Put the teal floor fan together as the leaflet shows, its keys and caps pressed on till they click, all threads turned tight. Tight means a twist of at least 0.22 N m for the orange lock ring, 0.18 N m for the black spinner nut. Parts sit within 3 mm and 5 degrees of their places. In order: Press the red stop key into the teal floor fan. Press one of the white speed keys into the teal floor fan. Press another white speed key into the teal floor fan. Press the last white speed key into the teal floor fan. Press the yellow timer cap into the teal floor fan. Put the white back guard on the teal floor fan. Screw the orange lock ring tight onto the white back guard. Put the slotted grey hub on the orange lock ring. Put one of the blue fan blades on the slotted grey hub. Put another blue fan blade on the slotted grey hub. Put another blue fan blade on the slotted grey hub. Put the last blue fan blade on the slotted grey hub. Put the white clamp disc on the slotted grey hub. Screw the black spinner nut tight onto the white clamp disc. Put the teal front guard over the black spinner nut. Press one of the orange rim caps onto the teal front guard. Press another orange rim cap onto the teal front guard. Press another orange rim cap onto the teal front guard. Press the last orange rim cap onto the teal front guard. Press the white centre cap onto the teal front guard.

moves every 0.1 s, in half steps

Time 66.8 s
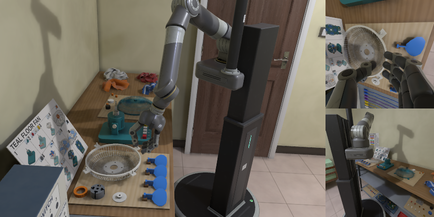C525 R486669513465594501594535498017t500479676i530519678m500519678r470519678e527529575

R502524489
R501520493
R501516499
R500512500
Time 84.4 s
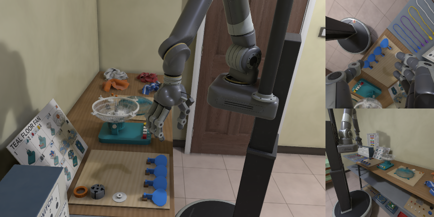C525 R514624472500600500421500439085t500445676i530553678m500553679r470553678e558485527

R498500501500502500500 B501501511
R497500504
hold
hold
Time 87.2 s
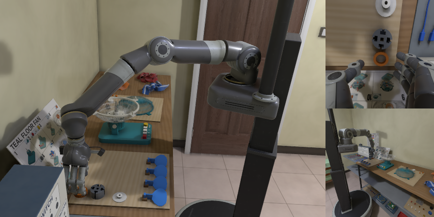C525 R431685469501600500494500400085t500445676i530553678m500553679r470553678e500564516

hold
R500502500t500504500i500496500m500496500r500496500
R501518497t500512500i500488500m500489500r500488500
R501534497501500502500t500512500m500489500
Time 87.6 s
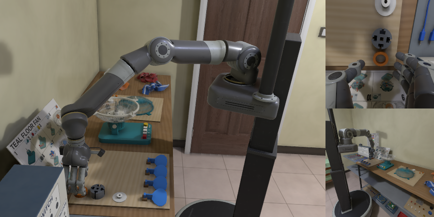C525 R431687469501600500494500400077t500448676i530549678m500549679r470549678e500566516

R501540497t500512500i500488500m500488500r500488500
R499532498t500512500i500488500m500487500r500488500
R500522500t500512500i500488500m500487500r500487500
R498514501t500512500i500487500m500487500r500487500
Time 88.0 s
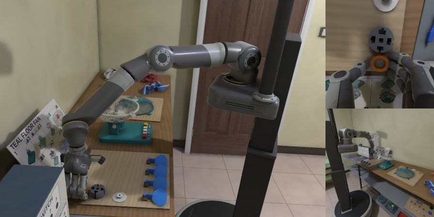C525 R431694468500600500494500400048t500462676i530534678m500533679r470533679e500572514

Rt500504500i500494500m500499500r500494500
Rt500499500i500494500m500499499r500495500
Rt500506498i500499499m500494498r500498499
Rt500511497i500497498m500491498r500496498
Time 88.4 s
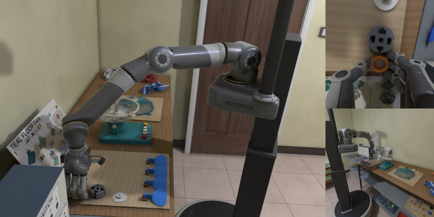C525 R430694468500600500494500400047t500463676i530526678m500533678r470525678e500573514

Rt500515496i500496498m500490498r500495498
Rm500489498
Rm500488498
Rm500488498
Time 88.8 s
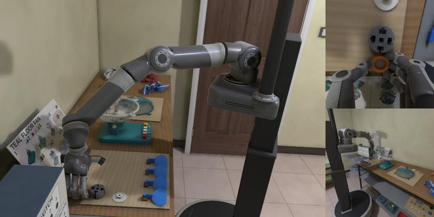C525 R430694468500600500494500400045t500466675i530522676m500534678r470521676e500573514

hold
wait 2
R502490499
R501474502
R502452514500496500500i500498500m500484497
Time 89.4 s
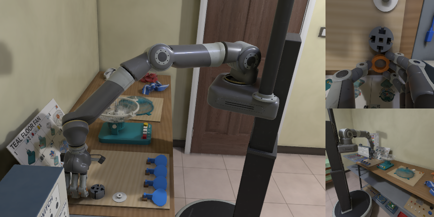C525 R430692468500600500494500400045t500467675i530522676m500535679r470521676e500570515

R504434533500490500500
R510426564499478498500
R513428595499468498500
R515434612499464498500
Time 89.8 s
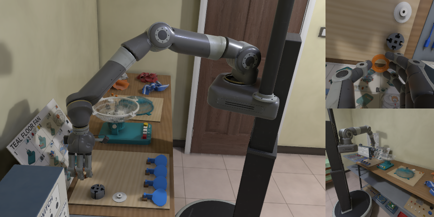C525 R432679478499600500506500400045t500467675i530522677m500535679r470521676e500550527

R516438616501464497500
R515442614501462497500
R516442616501462497500
R517442618501462497500
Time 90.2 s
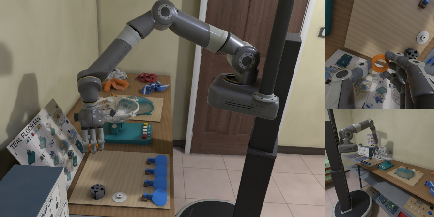C525 R436664507500600499538500407045t500467675i530522677m500535679r470521676e503533546

R514442617501462497500
R515442614500462496500
R516442616500462496500
R515442619499462498500
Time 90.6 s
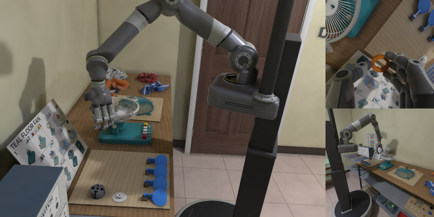C525 R439651532501600500563499422045t500467675i530522677m500535679r470521676e511521564

R515444619499464498500
R515452619501464497500
R516460620501462497500
R516472625501462497500
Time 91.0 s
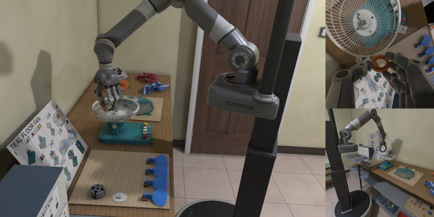C525 R443640559502600500583499444045t500467675i530522677m500535679r470521676e521515579

R517486627501462497500
R517510622499464498500
R513532609500468500500
R508560569502480499500
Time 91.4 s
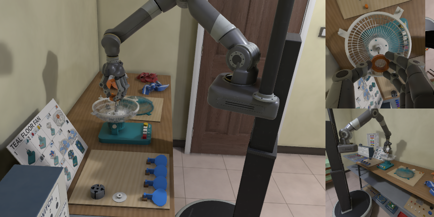C525 R446641586502600500595498469045t500467675i530522677m500535679r470521676e526517593

R502576523502492499500
R498568501
R499546498
R502520499
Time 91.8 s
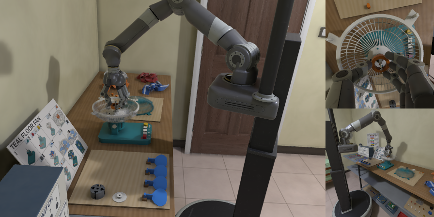C525 R446655589503600501596497473045t500467675i530522677m500535679r470521676e522525595

hold
R500500500
hold
hold
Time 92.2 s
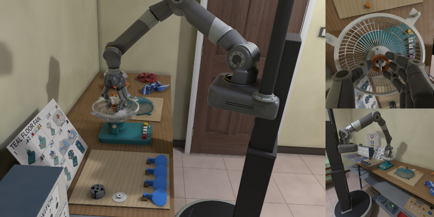C525 R447656589503600501596498472045t500467675i530522677m500535679r470521676e522525595

R500504500499500498500
R499510498t500510498i500498499m500484496r500499500
R497514499500500496500
R498514501
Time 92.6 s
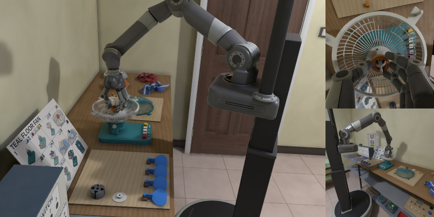C525 R446658589505600501596496472045t500467675i530522676m500535679r470520676e520527595

R500514500
R500514500
R500512500
R500508500
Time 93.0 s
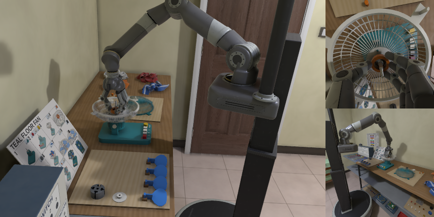C525 R446661589505600501596495472045t500467676i530522676m500535679r470520676e519529595

R502506499
R500504500
hold
R500502500
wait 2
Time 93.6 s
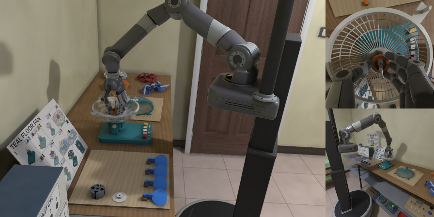C525 R447662589505600501596495472045t500467676i530521676m500535679r470520677e519530595

R500502500500526500500t500517495i500495498m500480494r500496498
R499502503500556500500t500522493i500492497m500477493r500493497e500502500
R499502503500582500500
R501502502498602501500t500523493i500492498m500476494
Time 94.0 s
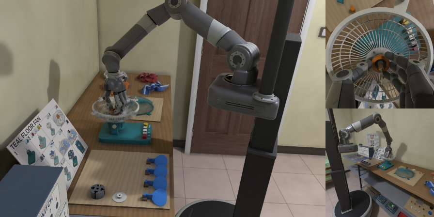C525 R447662589505600499578496438044t500468675i530520676m500535679r470519676e519529595

R501502502498610501500
R501502502499610498500m500476493r500494499
R503502501499610498500
R503502501500610500500
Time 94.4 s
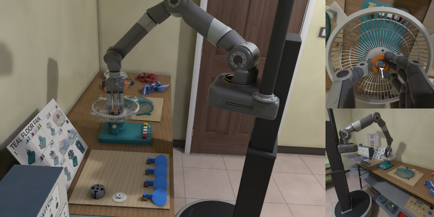C525 R447662590502600495505495400044t500468675i530520676m500535679r470519676e518526591

R503502501500610500500
R502502499498610501500
R502502499498610501500
R502502499500610500500
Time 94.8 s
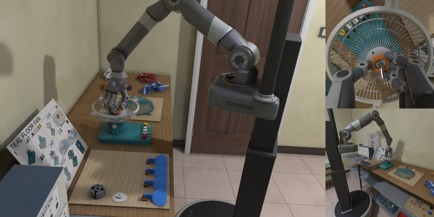C525 R448662590497600495428494431044t500468675i530520676m500535679r470519676e518522584

R501502497499610498500
R499502498500610500500
R499502498500610500500t500521493r500495498
R499502498500610500500
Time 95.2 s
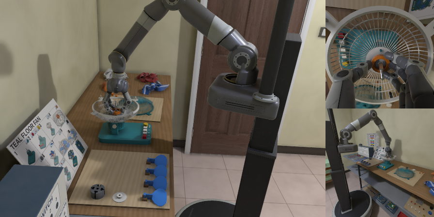C525 R448662589495600498401495509044t500468675i530520676m500535679r470518676e515519573

R499502498500610500500
R499502498500610500500
R499502498500610500500
R497502499500610500500
